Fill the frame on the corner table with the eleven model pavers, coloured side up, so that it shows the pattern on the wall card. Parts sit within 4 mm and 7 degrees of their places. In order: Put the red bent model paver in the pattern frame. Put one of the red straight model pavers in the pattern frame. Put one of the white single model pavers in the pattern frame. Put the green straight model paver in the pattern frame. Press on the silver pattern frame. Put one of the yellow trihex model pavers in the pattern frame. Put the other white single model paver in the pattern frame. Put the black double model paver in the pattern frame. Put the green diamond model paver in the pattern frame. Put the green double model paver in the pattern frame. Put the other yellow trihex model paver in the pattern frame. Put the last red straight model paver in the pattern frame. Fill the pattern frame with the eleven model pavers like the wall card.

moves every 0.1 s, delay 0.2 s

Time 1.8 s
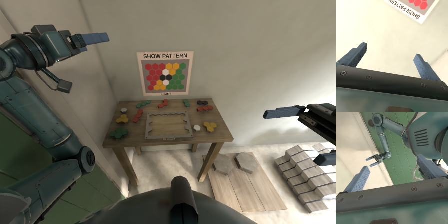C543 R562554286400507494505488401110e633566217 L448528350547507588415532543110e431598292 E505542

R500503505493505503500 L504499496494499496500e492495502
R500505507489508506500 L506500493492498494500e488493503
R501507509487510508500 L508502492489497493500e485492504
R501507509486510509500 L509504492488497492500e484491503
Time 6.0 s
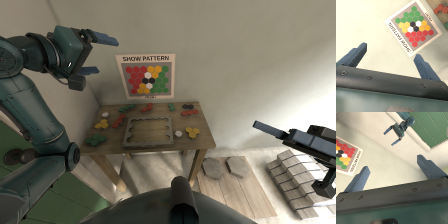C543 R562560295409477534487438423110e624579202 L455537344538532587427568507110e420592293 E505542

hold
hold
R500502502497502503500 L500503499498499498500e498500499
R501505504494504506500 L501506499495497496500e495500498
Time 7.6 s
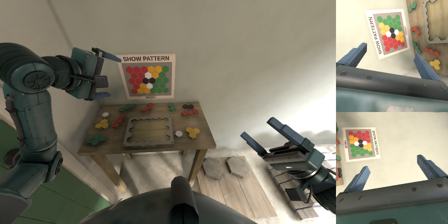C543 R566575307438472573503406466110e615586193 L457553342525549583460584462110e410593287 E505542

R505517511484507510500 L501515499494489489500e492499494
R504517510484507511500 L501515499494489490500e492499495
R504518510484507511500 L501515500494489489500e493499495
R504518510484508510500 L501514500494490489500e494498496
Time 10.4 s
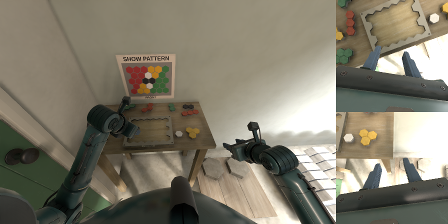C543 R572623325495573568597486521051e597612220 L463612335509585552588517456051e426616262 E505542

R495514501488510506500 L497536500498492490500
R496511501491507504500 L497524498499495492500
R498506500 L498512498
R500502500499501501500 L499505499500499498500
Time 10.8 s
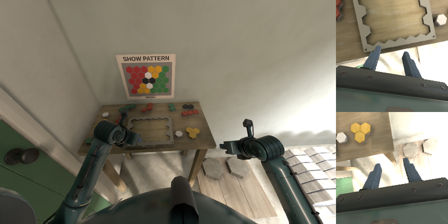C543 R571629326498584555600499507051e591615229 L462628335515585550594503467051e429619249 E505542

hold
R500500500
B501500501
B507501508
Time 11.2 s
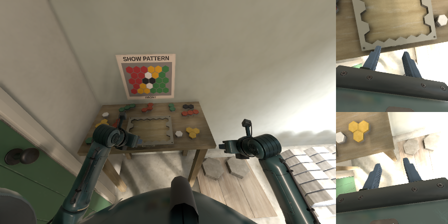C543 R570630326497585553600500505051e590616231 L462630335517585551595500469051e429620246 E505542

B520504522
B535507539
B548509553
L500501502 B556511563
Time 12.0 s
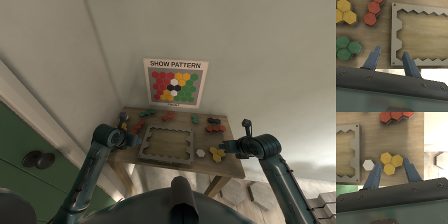C543 R570630326497585553600500505051e590616225 L462630335517585551595500469051e430620245 E505542

B539508545
B526505531
B512502514
hold
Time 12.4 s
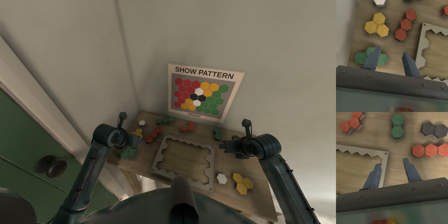C544 R570630325497585553600500505051e590615228 L462630334517585550595500469051e430620245 E505542

hold
hold
hold
hold
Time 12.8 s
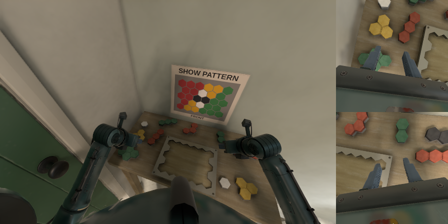C543 R570630326497585553600500505051e590616231 L462630335517585551595500469051e429620247 E505542

hold
E499500
E485501
E461503
E439505
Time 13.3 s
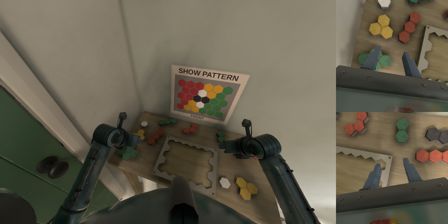C543 R570630326497585553600500505051e590615231 L462630335517585551595500469051e429620246 E505542

E435505
E453504
hold
hold
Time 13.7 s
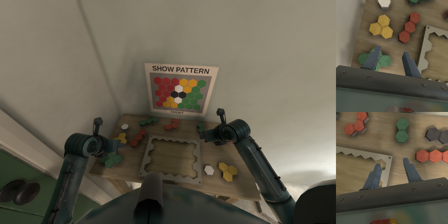C544 R546630339486585551596500527051e587615250 L439630323505585553600500491051e427620230 E492543

hold
hold
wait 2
R496501503500505500500
R491503507499510500500
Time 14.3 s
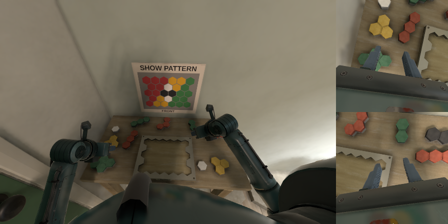C545 R540629341483585550595500532051e585615255 L433630320502585553600500497051e426619225 E489544

R483506514498515500500
R477507521498518499500
R473508524498519499500
R471508525498519500500
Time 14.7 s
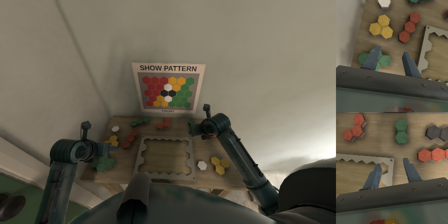C545 R536631344489585551598501520051e578617259 L433629320502585553600500497051e426619226 E489544

R471509525498519500500
R471509525498519500500
R470509524498519500500
R471509524498518500500
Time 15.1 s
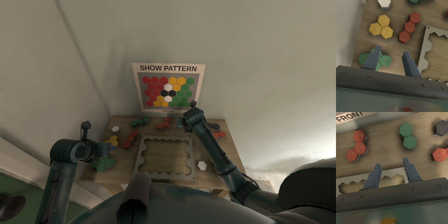C545 R525634355504587549600500493051e560617269 L433629320502585553600500497051e426619226 E489544

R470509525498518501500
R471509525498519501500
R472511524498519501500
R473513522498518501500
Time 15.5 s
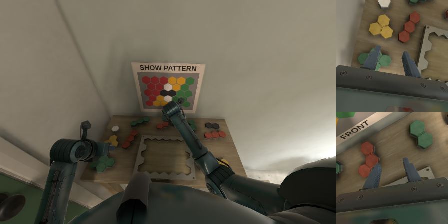C545 R513638365516588544594499466051e542611280 L433629320502585553600500497051e426619226 E489544

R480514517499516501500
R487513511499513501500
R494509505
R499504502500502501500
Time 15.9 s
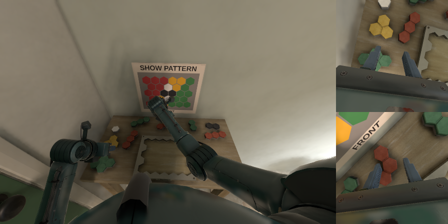C545 R502643374526590536582499443051e528598291 L433630320502585553600500497051e427619225 E489544

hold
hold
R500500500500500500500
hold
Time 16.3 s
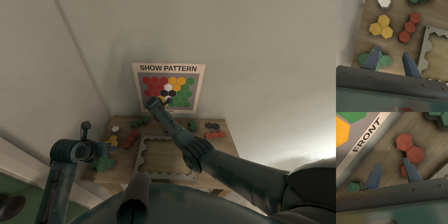C545 R501645375528590534579499438051e526594293 L433630320502585553600500497051e426619226 E489544

hold
R514500494
R528500487500501500500
R537501484500502499500
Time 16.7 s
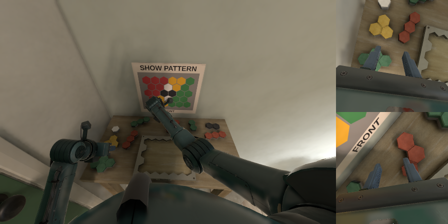C545 R501645375527590534579499438051e526594293 L433630320502585553600500497051e426619225 E489544

R534501485
R522505491
R509510497
R501512500
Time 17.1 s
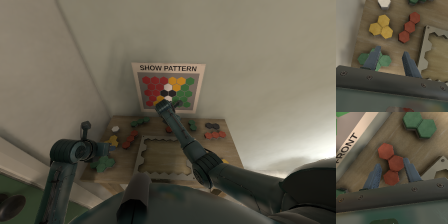C545 R514646369529590534578499437051e534604286 L433630320502585553600500497051e426619225 E489544

R500514500
R500513500
R500510500
R500505500
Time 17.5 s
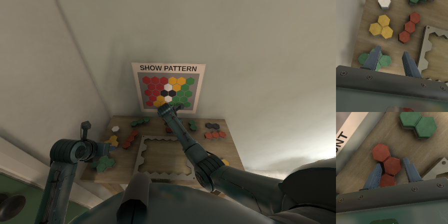C545 R515651369529590534577499437051e536606284 L433630320502585553600500497051e426619225 E489544

R500502500
hold
R500501500500500500480
hold
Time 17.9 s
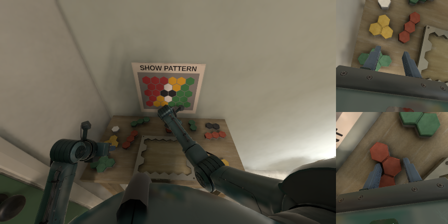C545 R515653369529590534578499437051e536606284 L433630320502585553600500497051e426619225 E489544

R500500500
hold
R500498500500500500490
R500487500500500500490
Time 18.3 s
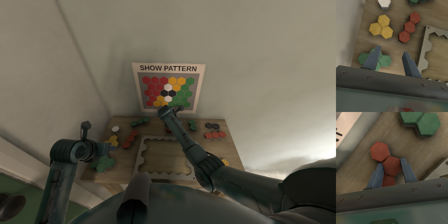C545 R515653369529590534578499437040e536606284 L433630320502585553600500497051e426619225 E489544

R500475500
R498472499501495500500 L502501503500499500500
R496478497501490500500e509504498 L504502508499498500500
R495486494500484500500 L508505516498497500500
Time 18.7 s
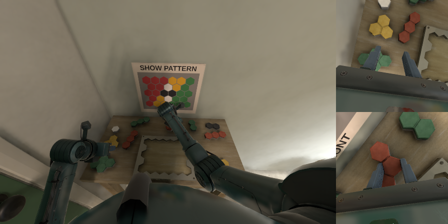C545 R515647369528590534578499437039e536606284 L433630320502585553600500497051e426619225 E489544

R493491493500481500500 L511506523498496500500
R490496491500480500500 L513508526498496500500
R490498491500480500500 L513508527498496500500
R490500490500479501500 L514508527498496500500
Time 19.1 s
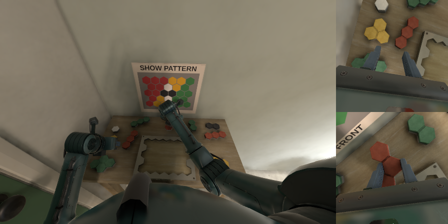C545 R513641366520590540590499457039e540609282 L437632327500586551600500501051e430619232 E489544

R490500490500479501500 L514508528498496500500
R490499490500480500500 L514508528498497500500
R490499490500480500500 L514508528498497500500
R490499490500480500500 L513508527499496500500
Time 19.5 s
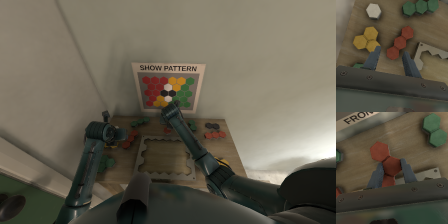C545 R508641362507590544599499486039e545612278 L443636338497588548600500507051e435618243 E489544

R491500490500480501500 L513508527499496500500
R490499490500479501500 L513510526498496500500
R490499491500479500500 L512512525498496500500
R489499491500480500500 L510513519499497499500
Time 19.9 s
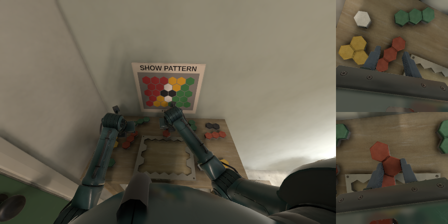C545 R504642358494590543599500515039e550614276 L449639350494589545599500512051e441614254 E489544

R490500490500480500500 L506512512499498499500
R490499489500480500500 L502508505
R491499490500480500500 L500503501500499500500
R490499491500480501500
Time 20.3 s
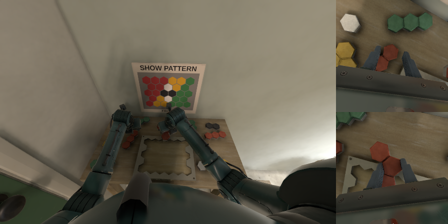C545 R500642354481590539590499544039e554614276 L452645357493590543599499517051e445610261 E489544

R490499490500479501500
R490499490500479501500
R490499490500480500500
R490499491500480500500 L500500500
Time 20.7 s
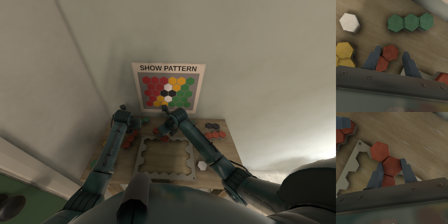C545 R496641350470590532573500568039e558614277 L452645357493590543598499517051e445610261 E489544

R490499490500479500500
R491500490500479500500
R490500490500480500500
R490499490500480500500
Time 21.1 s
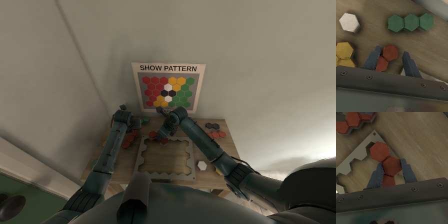C545 R492641346462590522550500587039e561612280 L452645357493590543598499517051e445610261 E489544

R490499490500479500500
R490499490500480500500
R490499490499480500500
R490499490499480501500
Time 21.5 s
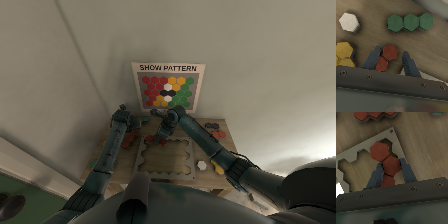C545 R487642342458590510522500598039e561610283 L452645357493590543598500517051e445610261 E489544

R490499490500480500500
R490499490500480500500
R490499490500479500500
R491501491500479500500
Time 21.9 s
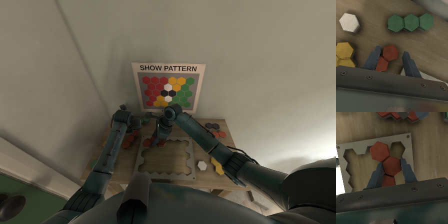C545 R483641338457590497493500600039e560607287 L452645357493590543598500517051e445610261 E489544

R491502491500480500500
R493504493500483500500
R496505496500486500500
R499504498
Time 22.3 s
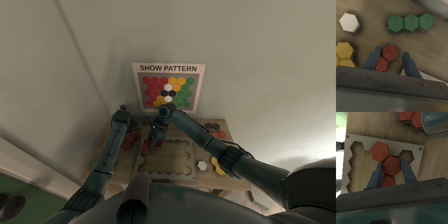C545 R479642334460590484465501594039e556604291 L452645357493590543598500517051e445610261 E489544

hold
R500499500500500500500
R500499500
R500500500 L500501500
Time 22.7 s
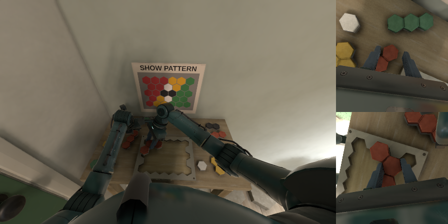C545 R479644334462590480456501590039e554603293 L452645357493590543598499517051e445610261 E489544

R499504499500499500500 L500505500
R499509498501498501500 L500509500
R500513498 L499513500
R501514500 L499514500
R500512501 L500512499
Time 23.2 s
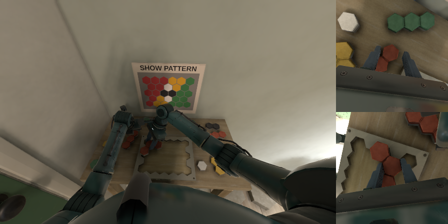C545 R478646333462590480455500589039e554603293 L452647357493590543598499517051e445610261 E489544

R499509500 L500510500
R500505499 L500506500
hold
R500500500
